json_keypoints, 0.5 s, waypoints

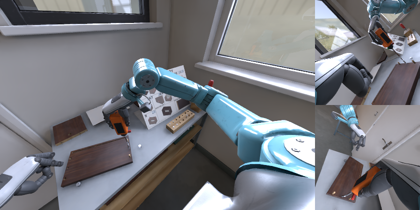R 468 -81 990, 4 3 -100, 51 86 5, 37, tips 11 18 127, 21 69 129, 3 70 131. L 466 131 938, 40 -40 -82, -58 58 -57, 0, tips 21 -44 80, 17 -48 125, 6 -43 74. Base. Head -35 39. Camera 167 -49 1301, 63 -45 -63, -58 -82 0
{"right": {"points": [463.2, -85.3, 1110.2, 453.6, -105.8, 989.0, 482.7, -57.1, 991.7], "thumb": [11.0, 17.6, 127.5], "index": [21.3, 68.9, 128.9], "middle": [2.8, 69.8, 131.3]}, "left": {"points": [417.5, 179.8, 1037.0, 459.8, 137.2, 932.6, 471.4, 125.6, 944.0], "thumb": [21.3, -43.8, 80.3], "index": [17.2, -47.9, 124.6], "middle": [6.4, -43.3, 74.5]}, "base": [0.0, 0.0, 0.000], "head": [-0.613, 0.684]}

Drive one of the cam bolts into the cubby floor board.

{"right": {"points": [462.0, -85.1, 1107.2, 455.0, -98.0, 986.3, 476.4, -62.3, 988.5], "thumb": [12.9, 35.7, 125.7], "index": [21.0, 59.0, 127.2], "middle": [3.5, 56.7, 126.9]}, "left": {"points": [417.8, 179.7, 1036.9, 460.1, 137.2, 932.4, 471.7, 125.5, 943.8], "thumb": [21.9, -45.0, 80.7], "index": [17.1, -47.9, 124.8], "middle": [6.2, -43.2, 74.7]}}
